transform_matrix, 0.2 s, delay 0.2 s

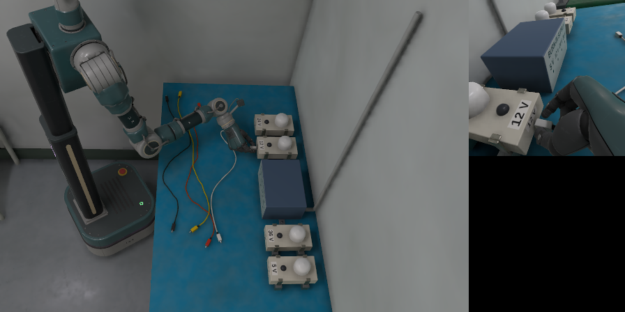R 540 -399 800, 62 -38 -68, -53 -85 -1, 8, tips 15 31 123, 15 63 126, 6 45 62, -10 43 56, -22 42 51. Base. Camera -192 -1138 2224, 37 43 -82, 83 -55 9
matrix: 0.580 -0.526 0.623 0.540 -0.363 -0.851 -0.380 -0.399 0.729 -0.006 -0.684 0.800; gripper: 0.008; thumb: 0.015 0.031 0.123; index: 0.015 0.063 0.126; middle: 0.006 0.045 0.062; ring: -0.010 0.043 0.056; little: -0.022 0.042 0.051
base: 0.000 0.000 0.000

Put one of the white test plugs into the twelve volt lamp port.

matrix: 0.580 -0.526 0.623 0.532 -0.363 -0.851 -0.380 -0.392 0.729 -0.006 -0.684 0.799; index: 0.015 0.064 0.126; middle: 0.006 0.045 0.063; little: -0.021 0.041 0.052
